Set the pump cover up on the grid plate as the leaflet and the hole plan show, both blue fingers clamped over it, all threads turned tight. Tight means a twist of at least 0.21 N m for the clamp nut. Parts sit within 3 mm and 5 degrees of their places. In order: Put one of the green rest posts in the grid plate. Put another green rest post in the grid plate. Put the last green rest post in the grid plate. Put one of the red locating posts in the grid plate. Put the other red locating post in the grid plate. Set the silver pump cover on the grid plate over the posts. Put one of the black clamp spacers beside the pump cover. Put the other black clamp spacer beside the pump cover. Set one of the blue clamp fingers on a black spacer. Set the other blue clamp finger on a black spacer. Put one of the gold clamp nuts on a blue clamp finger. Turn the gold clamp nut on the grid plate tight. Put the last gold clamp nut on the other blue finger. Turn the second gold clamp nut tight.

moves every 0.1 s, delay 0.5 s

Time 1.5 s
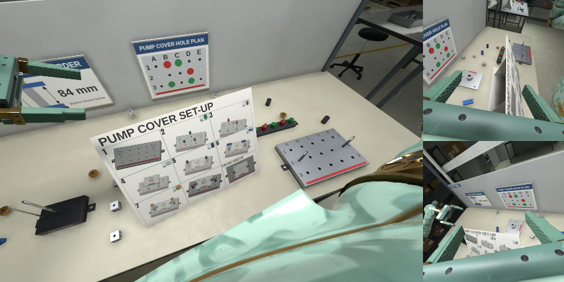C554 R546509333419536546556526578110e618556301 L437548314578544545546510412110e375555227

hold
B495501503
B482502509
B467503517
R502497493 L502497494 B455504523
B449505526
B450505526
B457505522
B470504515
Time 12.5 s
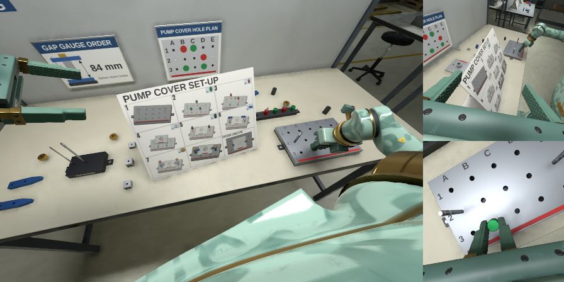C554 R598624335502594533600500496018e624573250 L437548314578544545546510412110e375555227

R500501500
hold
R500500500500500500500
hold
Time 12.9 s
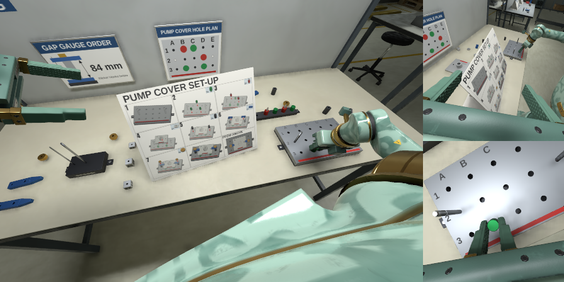C554 R598626335502594533600499496018e623574249 L437548314578544545546510412110e375555227

hold
hold
hold
R500500500500500500511
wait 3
R500497500
R500492499
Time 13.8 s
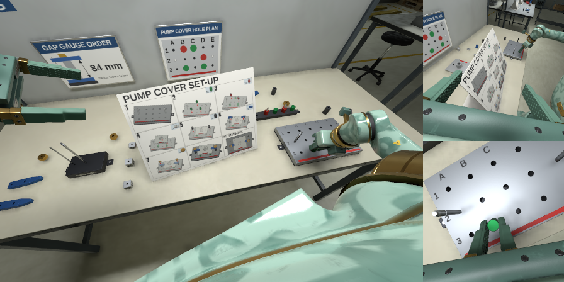C554 R598626335502594534600499496018e623574249 L437548314578544545546510412110e375555227

R500486503
R498479512500498500500
R496478525500496500506
R493482539500495500500
R491488549500494500500
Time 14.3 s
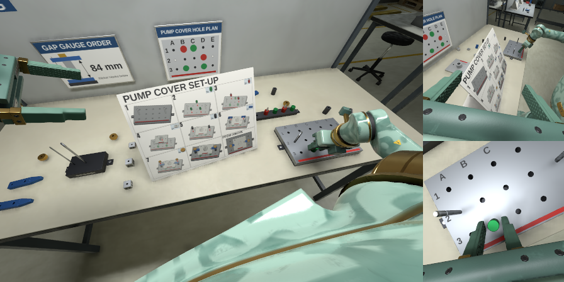C554 R598625335502594534600499496029e623574249 L437548314578544545546510412110e375555227

R489492553500493501500
R486494552500493501500
R481494550501492500500
R477494544501493500500
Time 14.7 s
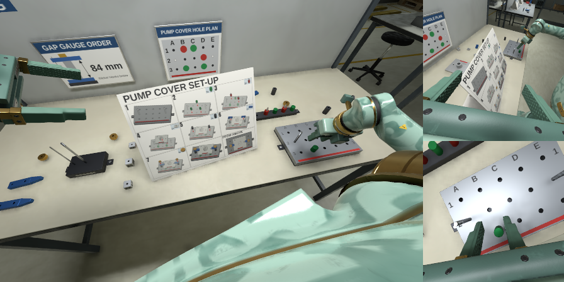C554 R597617343500594534600499500035e625571256 L437548314578544545546510412110e375555227

R474494535501494500500
R474494527501495500500e487493529
R474499521501495501500e482514523
R473506519501495501500
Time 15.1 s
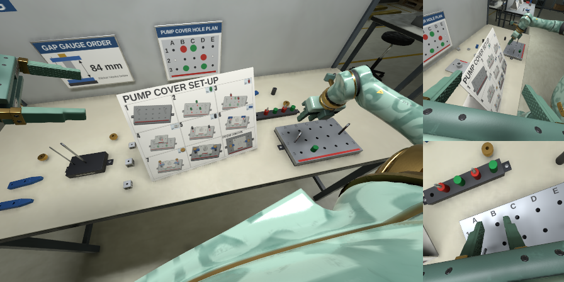C554 R591614365497594533599500510035e625564279 L437548314578544545546510412110e375555227

R480510515
R489511509501498501500
R495508504
hold
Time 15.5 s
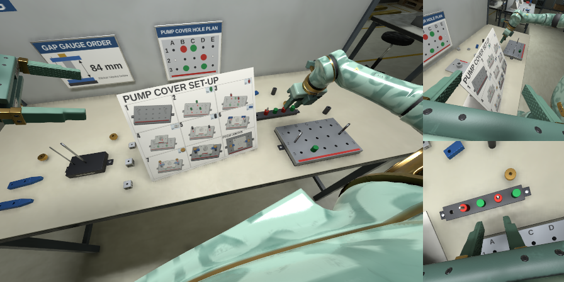C554 R581612379495594533598499518035e620555297 L437548314578544545546510412110e375555227

R500500500500500500500
R500500499
hold
hold
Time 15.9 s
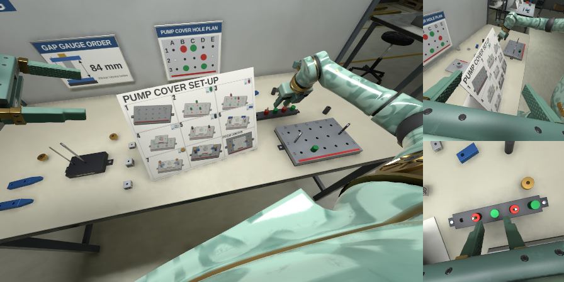C554 R574617384492594533598500522035e613563303 L437548314578544545546510412110e375555227

R501507502
R501516505
R500522508
R500522508
R500517506
R499510504
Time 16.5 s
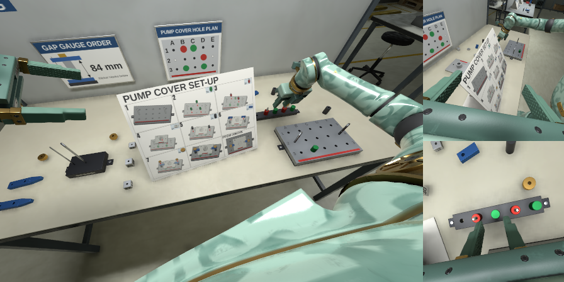C554 R574617385492594533597500522035e613564303 L437548314578544545546510412110e375555227

R499504501
hold
hold
R501499500500500500465
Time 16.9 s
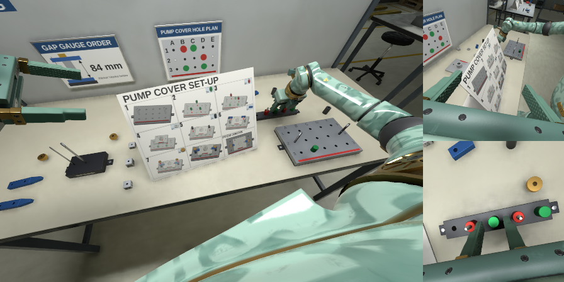C554 R574627387492594532597501522035e609569304 L437548314578544545546510412110e375555227

hold
R500500500
hold
hold
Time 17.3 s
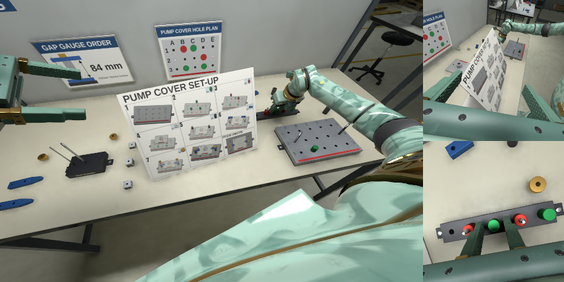C554 R574628388492594533598500522035e608571305 L437548314578544545546510412110e375555227

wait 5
R500491499
R501482498
R506476494500504500500
R514477488500510500500
R525482479500517500500e522481483
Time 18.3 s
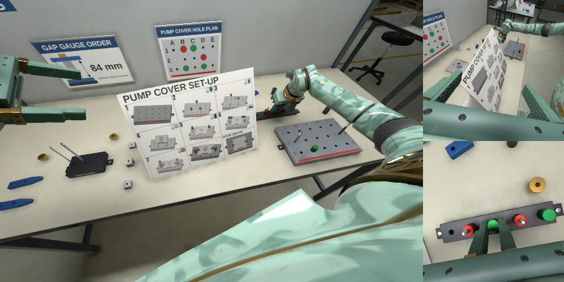C554 R574628388492594533598500522018e607571305 L437548314578544545546510412110e375555227

R534488472499524500500e525477478
R537493469499526500500e523482474
R536496468499526500500e518494471
R536500469499526500500e513505470
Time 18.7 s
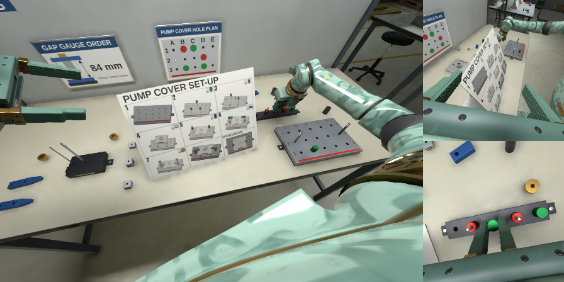C554 R575622387493594533598500520018e610567304 L437548314578544545546510412110e375555227

R535502471499525500500e510507472
R530506475499521500500e508503477
R523509480499517499500e506499484
R515509488500511499500e504497491
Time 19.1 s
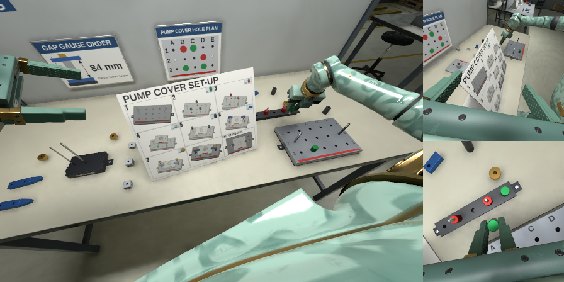C554 R587616377503594534599500489018e620559296 L437548314578544545546510412110e375555227

R507509494500505500500e502497496
R503506497500502500500
hold
hold
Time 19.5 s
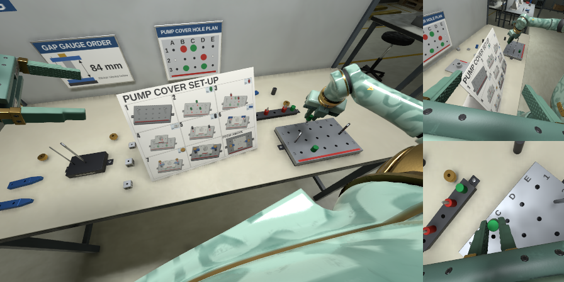C554 R601617365514594531590501456018e625561284 L437548314578544545546510412110e375555227

hold
hold
R499501501
R499503501
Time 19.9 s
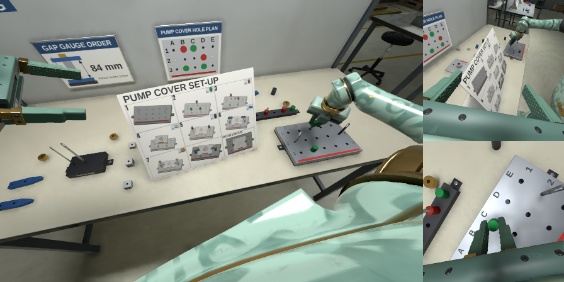C554 R605621362517594529585501447018e626560281 L437548314578544545546510412110e375555227

R500504501
R500505500
R500506499
R500506499e501497501
R500505500e501495503
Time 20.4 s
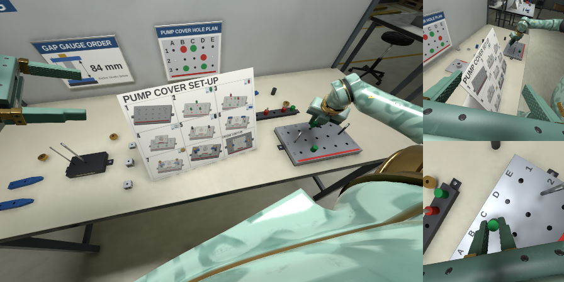C554 R605621362518594529585501447018e626560281 L437548314578544545546510412110e375555227

R500505500e500496504
R500505500e500497503
R500504499
hold
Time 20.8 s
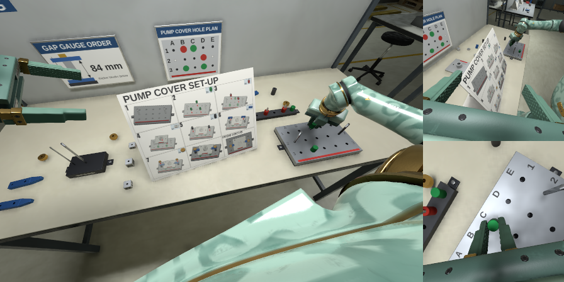C554 R605624362517594529585501447018e626561282 L437548314578544545546510412110e375555227

hold
R500501500499500499511
hold
R501500500500500500500
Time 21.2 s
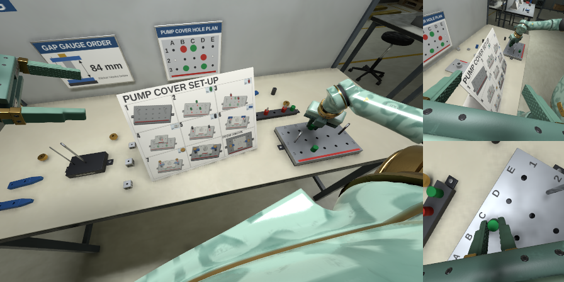C554 R605626362518594529585501447018e626559283 L437548314578544545546510412110e375555227

R501495499
R500489499
R498482504
R495477511500500500505
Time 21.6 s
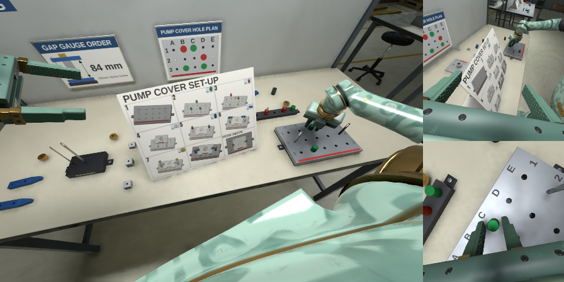C554 R605626362518594528585499447029e626559283 L437548314578544545546510412110e375555227

R489478522
R482482533500499500500e490457542
R484486537e481429552
R489490533500501500500e472428550
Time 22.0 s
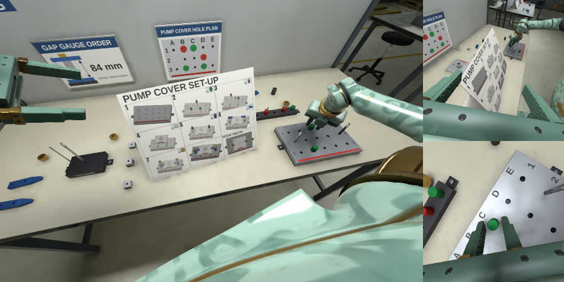C554 R605623362518594529585500447029e626558283 L437548314578544545546510412110e375555227

R490494529e469453540
R490501527501500500500
R491506525
R495509519
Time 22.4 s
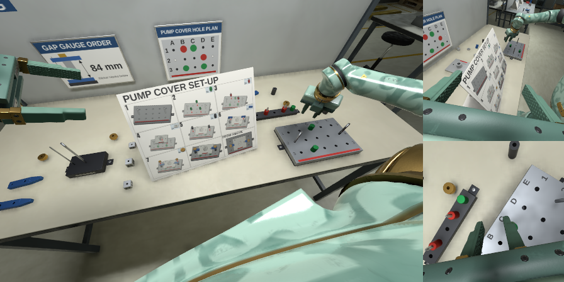C554 R599615373518594529585500448034e624548294 L437548314578544545546510412110e375555227

R498509511
R500506504
R501502500
hold
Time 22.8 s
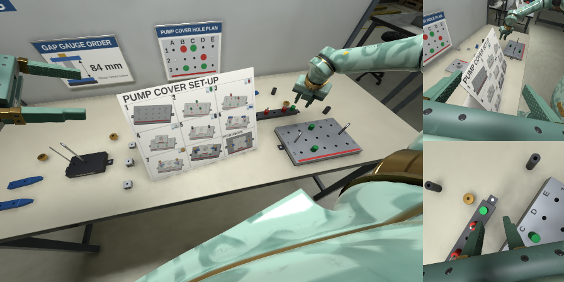C554 R595614386519594529585499447034e612526311 L437548314578544545546510412110e375555227

hold
R500507502
R500515505
R500520506
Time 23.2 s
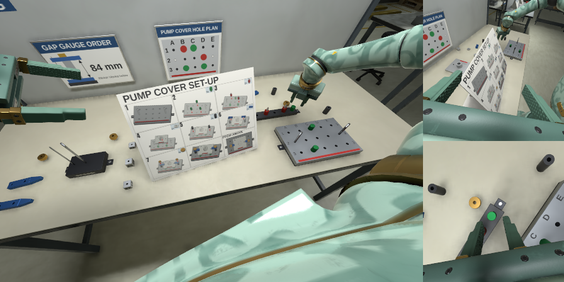C554 R594618390518594529585500447034e605526317 L437548314578544545546510412110e375555227

R502520507e485506512
R503515505e486505512
R502509503e491501506
hold
